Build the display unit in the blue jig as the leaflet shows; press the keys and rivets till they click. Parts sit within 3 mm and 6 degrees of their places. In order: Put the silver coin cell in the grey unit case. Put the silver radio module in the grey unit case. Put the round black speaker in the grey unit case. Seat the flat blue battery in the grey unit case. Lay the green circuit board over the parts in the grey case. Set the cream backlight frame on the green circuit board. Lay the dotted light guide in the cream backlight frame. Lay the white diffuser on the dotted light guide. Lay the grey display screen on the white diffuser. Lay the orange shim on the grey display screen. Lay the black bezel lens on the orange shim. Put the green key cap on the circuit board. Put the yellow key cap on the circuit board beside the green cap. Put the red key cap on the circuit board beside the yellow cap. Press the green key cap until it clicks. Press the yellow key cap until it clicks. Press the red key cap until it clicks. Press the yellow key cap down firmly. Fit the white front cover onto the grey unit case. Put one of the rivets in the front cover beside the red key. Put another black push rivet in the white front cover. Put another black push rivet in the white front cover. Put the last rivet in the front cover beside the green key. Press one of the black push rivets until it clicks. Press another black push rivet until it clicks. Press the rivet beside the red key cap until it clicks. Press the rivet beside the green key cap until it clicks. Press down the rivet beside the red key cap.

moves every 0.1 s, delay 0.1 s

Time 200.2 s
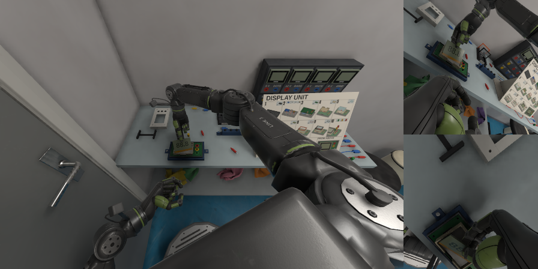C550 R473630350516559421488581558000t515540624i524554625m506554625r490542557l478541552e530564331 L483618286597519516520476405010t517471606i518435608m506457574r490460566l479461560e432623181 E475549

R508498492500516500500
R507500493500514500500
R505501495500510500500t499507498
R503502497500505500500
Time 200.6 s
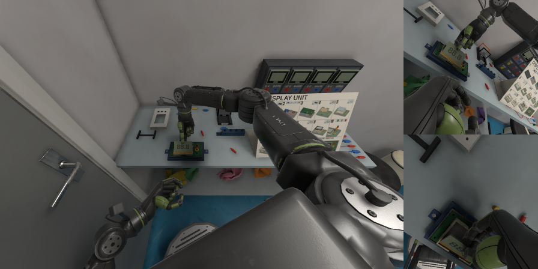C550 R475630348499559420500580559000t515540624i524554625m506554624r490542557l478541552e540565333 L483618286597519516520476405010t517471606i518435608m506457574r490460566l479461560e432623181 E475549

hold
R501501497
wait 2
Rt500503499i499499500m500499499
Rt501500500i500499500m500499500
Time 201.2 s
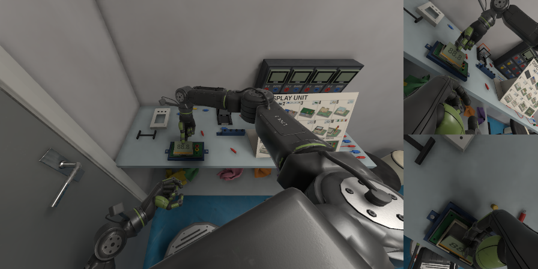C550 R475631348498559420501581559000t515540624i524554625m506554624r490542557l478541552e541565333 L483618286597519516520476405010t517471606i518435608m506457574r490460566l479461560e432623181 E475549

Rt500498500i500502500m500502500
Rt500496500i500504500m500504500
Rt500494500i500507500m500507500r500500502l500500502
R500499499500500500500t500494500m500506501l500500503
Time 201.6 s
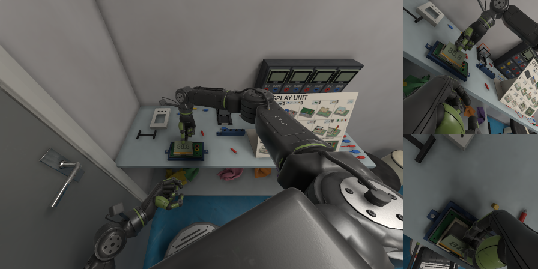C550 R475631347498559419501581559007t515536624i524558625m506558624r490542557l478541553e541565333 L483618286597519516520476405010t517471606i518435608m506457574r490460566l479461560e432623181 E475549

Rt500496500r500498506
Rt500499500r500499504l500500503
R500498499503503500500t500497500i500503500m501505500r500500504l501498504
R501495498509509502500r500500502
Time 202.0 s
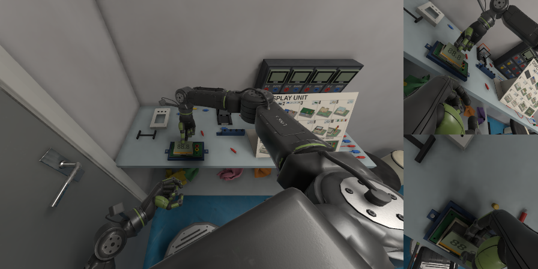C550 R475631347498559420502580559014t515532624i524561625m506561625r490541562l478541556e541565333 L483618286597519516520476405010t517471606i518435608m506457574r490460566l479461560e432623181 E475549

R502494497513512503500t500496500i500504500m501507500r500500502l501499503
R502497497514513503500m500502500r500500502
R501501498513513503500t500497500i499502500r500500502
R500502499512513502500
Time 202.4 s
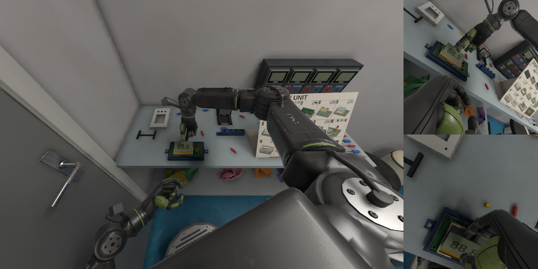C550 R475631347480575436512566574024t515528624i524566626m507567625r490541565l479539560e553562333 L483618286597519516520476405010t517471606i518435608m506457574r490460566l479461560e432623181 E475549

R500501499512512502500t500498500i500502500m500501500
R500501499511511502500
R500502499511511502500t500498500i500503500m500502500e508497499
R499502498511511502500
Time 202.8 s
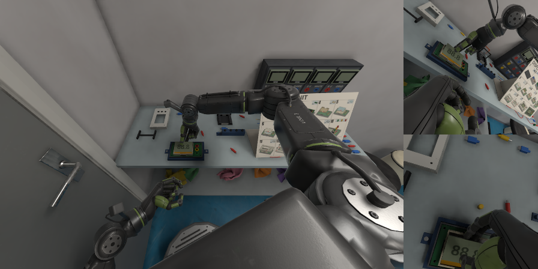C550 R474633348468583455524553581027t515526624i524568626m507568625r490541566l479539560e558561333 L483618286597519516520476405010t517471606i518435608m506457574r490460566l479461560e432623181 E475549

R500502498510510502500t500497500i500502500m500503500
R499502498509509502500
R499502498509509502500m500504501
R500501498508509502500
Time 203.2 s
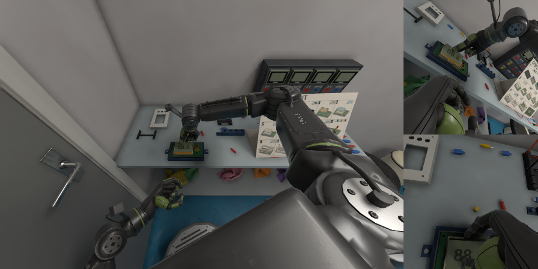C549 R473634349460588473534542584032t515524624i524570626m507570625r490541566l479539560e559562332 L483618286597519516520476405010t517471606i518435608m506457574r490460566l479461560e432623181 E475549

R500500498506506501500m499502501
R500500498503503501500
hold
R500500499500500500500m500501500
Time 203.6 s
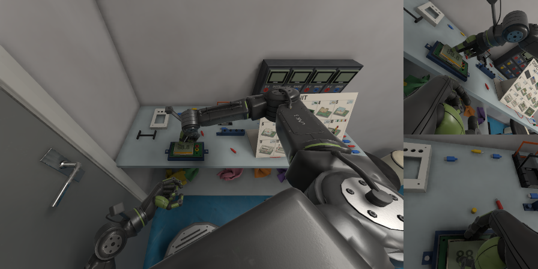C549 R473634349457588481539537584032t515523624i524570626m506571625r490541566l479539560e559563332 L483618286597519516520476405010t517471606i518435608m506457574r490460566l479461560e432623181 E475549

hold
R500500500
R501500502m500501501
R501499504m500501501
R500498505
R500498502500500500500
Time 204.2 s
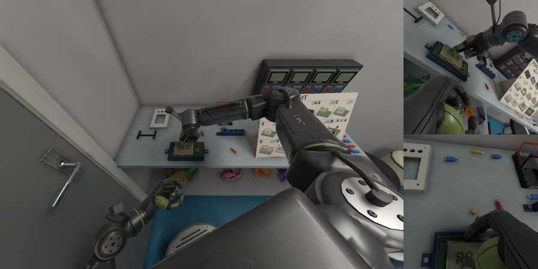C549 R474634350457588481539537584032t515523624i524570626m506571626r490541566l479539560e559563332 L483618286597519516520476405010t517471606i518435608m506457574r490460566l479461560e432623181 E475549

R499498497m500499500e499496501
R500498494
R500498495
R500498499
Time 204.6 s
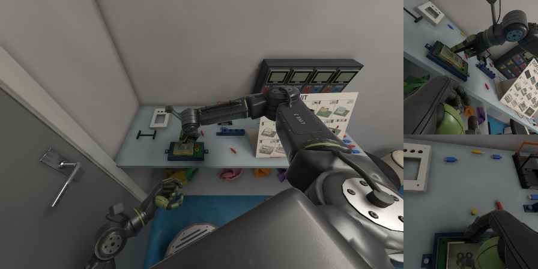C550 R473634349457588480539537584032t515523624i524570626m506571626r490541566l479539560e558562332 L483618286597519516520476405010t517471606i518435608m506457574r490460566l479461560e432623181 E475549

R500497502
R500491504
R500482504
R500477502
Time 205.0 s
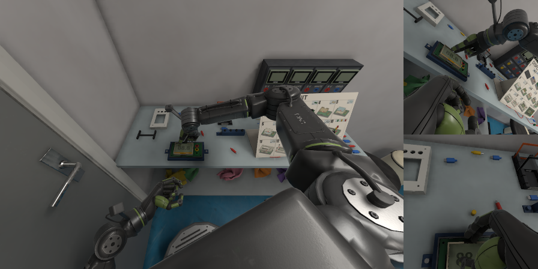C550 R473631351457588481539537584032t515523624i524570626m506570626r490541566l479539560e559560333 L483618286597519516520476405010t517471606i518435608m506457574r490460566l479461560e432623181 E475549

R500476501
R500482501
R501491500
hold
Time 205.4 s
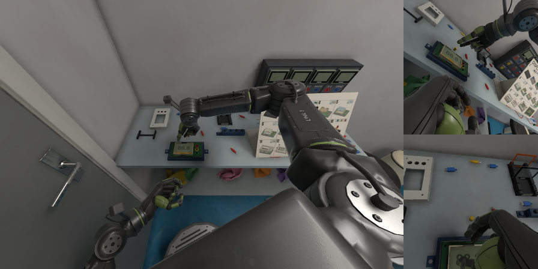C549 R473623352457588481539537584032t515523624i524570626m506570626r490541566l479539560e560557333 L483618286597519516520476405010t517471606i518435608m506457574r490460566l479461560e432623181 E475549

R500499499
hold
hold
R506498507501498499500t500505500i500494500m500494500
R513498516502497497500
